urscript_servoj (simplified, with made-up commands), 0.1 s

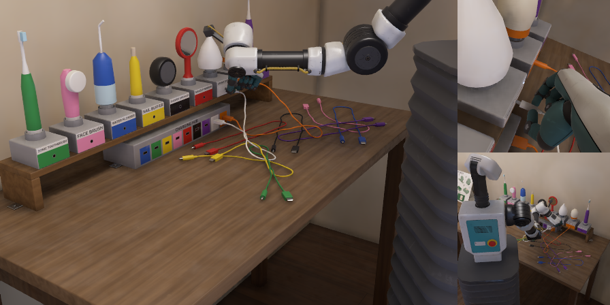R joints 30 16 60 -28 -94 127, 487 -503 91, 27 -23 -93, -63 -78 0, 0, tips 18 35 106, 19 55 108, 6 45 62, -10 43 55, -22 42 51. Torso joints 427. Base. Camera 614 1021 533, -7 -92 -38, -100 8 -1
servoj([0.5203, 0.2767, 1.0387, -0.4906, -1.6393, 2.2104])
rq_move(255)
set_thumb([0.018, 0.035, 0.106])
set_index([0.019, 0.055, 0.108])
set_middle([0.006, 0.045, 0.062])
set_ring([-0.010, 0.043, 0.055])
set_little([-0.022, 0.042, 0.051])
set_torso([0.427])
set_base([0.000, 0.000, 0.0000])

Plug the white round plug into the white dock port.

servoj([0.5316, 0.2770, 1.0196, -0.4926, -1.6278, 2.2135])
set_thumb([0.019, 0.044, 0.102])
set_index([0.021, 0.045, 0.101])
set_middle([0.006, 0.045, 0.063])
set_ring([-0.010, 0.044, 0.056])
set_base([0.000, 0.000, -0.0001])
